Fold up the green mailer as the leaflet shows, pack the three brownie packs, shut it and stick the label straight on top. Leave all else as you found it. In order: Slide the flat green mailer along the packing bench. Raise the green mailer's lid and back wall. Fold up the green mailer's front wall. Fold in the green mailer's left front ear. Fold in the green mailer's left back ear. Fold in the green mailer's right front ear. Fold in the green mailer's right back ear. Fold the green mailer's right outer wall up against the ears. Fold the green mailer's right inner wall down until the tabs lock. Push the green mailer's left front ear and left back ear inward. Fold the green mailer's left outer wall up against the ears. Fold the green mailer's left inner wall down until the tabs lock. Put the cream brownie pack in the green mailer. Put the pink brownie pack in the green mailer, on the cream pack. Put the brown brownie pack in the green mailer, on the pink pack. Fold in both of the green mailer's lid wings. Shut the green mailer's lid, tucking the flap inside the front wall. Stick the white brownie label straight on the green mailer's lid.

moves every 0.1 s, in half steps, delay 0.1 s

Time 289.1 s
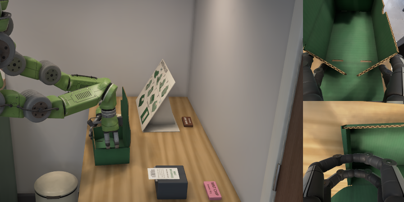C522 R470703605509600501482500598000t518495628i518505629m482506630r482496630e407637554 L460714655513571431402500481126t518577645i518415641m482431647r482569647e394640657

Rt501512491i500478483m500479482r500522481
Ri500479483r500521481
R495520497t500511491m500480482
R493522495t500510493i500482486m500482484r500518483
R493524495t500509494i500484488m500484486r500517485
Rt500510493i500482486m500482484r500518483
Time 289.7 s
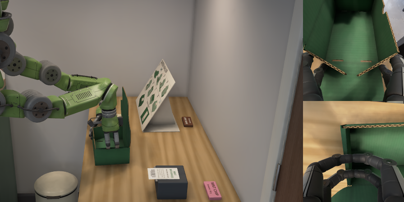C522 R470703606508600501482500598000t518494626i518504627m482506629r482496629e407637554 L460714655513571431402500481126t518577645i518415641m482431647r482569647e394640657

R493524495i500483486
Rt500511494i500482487m500481485
Rt500512494i500481487m500480485r500520484
Ri500480487
Rt500513495m500479485r500521484
R495510494501500502500i500479487
R495496494501500504500t500514495m500478485r500522484
R496494493499500508500t500514493i500478485
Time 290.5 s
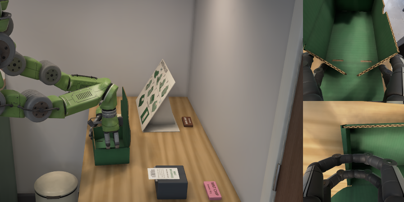C522 R470703605507600501482500598000t519494627i518504628m482506628r482496628e407637554 L460714655513571431402500481126t518577645i518415641m482431647r482569647e394640657

R499494493498500510500t500514491i500477483m500478484r500522483
R500498494r500523482
R497500497501500502500t500514490m500477483
Rt500515490i500476482
hold
